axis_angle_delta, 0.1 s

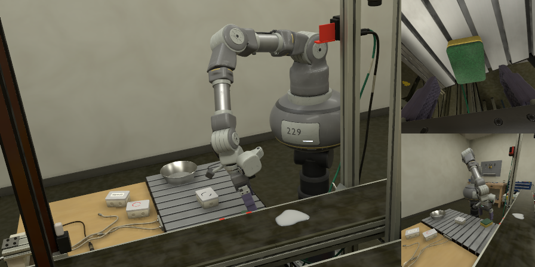R 525 -41 86, -14 24 -96, -86 -51 0, 94. Camera 1720 556 853, -79 -50 -36, -49 86 -11

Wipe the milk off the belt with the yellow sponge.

position: 0.0 0.0 0.0; rotation: 0.15 -0.03 -0.99 0.2
